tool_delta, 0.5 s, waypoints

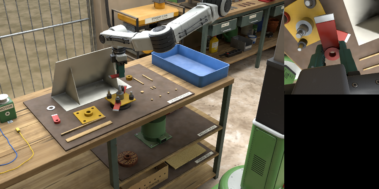R -121 743 1508, 1 100 2, -39 -2 92, 30. Base. Camera 903, 0 50 87, 100 1 0

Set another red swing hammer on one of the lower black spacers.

R584470529502502561489 B500500500
